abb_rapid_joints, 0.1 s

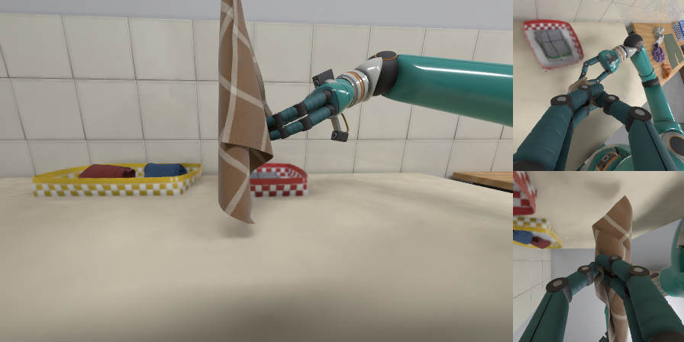R joints 76 59 -29 101 126 -71 -146, 480 -47 944, -21 88 -42, -97 -24 -1, 0, tips 0 -5 146, 12 4 147, -12 3 148. L joints 145 80 -72 120 -61 60 -33, 432 33 1134, 30 -63 -72, -44 -76 48, 0, tips 0 4 145, 12 -1 147, -12 -3 148. Torso joints 358. Base. Head -3 12. Camera 185 -5 933, 98 -5 -21, -5 -100 0
T_ROB_R: MoveAbsJ [75.8,58.9,-29.4,100.7,125.9,-70.6,-146.3], vmax, fine, tool0;
T_ROB_R: g_MoveTo 0.0;
T_ROB_R: Set_thumb [0.0,-4.9,146.0];
T_ROB_R: Set_index [11.5,4.0,146.9];
T_ROB_R: Set_middle [-11.5,2.8,147.6];
T_ROB_L: MoveAbsJ [144.9,80.5,-72.3,119.7,-60.9,60.4,-32.6], vmax, fine, tool0;
T_ROB_L: g_MoveTo 0.0;
T_ROB_L: Set_thumb [0.0,4.0,145.0];
T_ROB_L: Set_index [11.5,-1.1,146.9];
T_ROB_L: Set_middle [-11.5,-3.3,147.7];
Set_torso [357.8];
Set_base [0.0,0.0,0.0];
Set_head [-2.9,12.1];

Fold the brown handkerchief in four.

T_ROB_R: MoveAbsJ [78.1,61.7,-29.2,102.5,125.6,-72.0,-141.7], vmax, fine, tool0;
T_ROB_R: Set_thumb [0.0,9.9,138.7];
T_ROB_R: Set_index [11.5,-7.2,141.5];
T_ROB_R: Set_middle [-11.5,-10.3,141.0];
T_ROB_L: MoveAbsJ [147.3,79.8,-73.3,119.7,-61.9,62.6,-24.4], vmax, fine, tool0;
T_ROB_L: Set_thumb [0.0,-9.1,138.1];
T_ROB_L: Set_index [11.5,9.9,141.3];
T_ROB_L: Set_middle [-11.5,9.0,141.7];
Set_base [0.1,0.1,0.0];
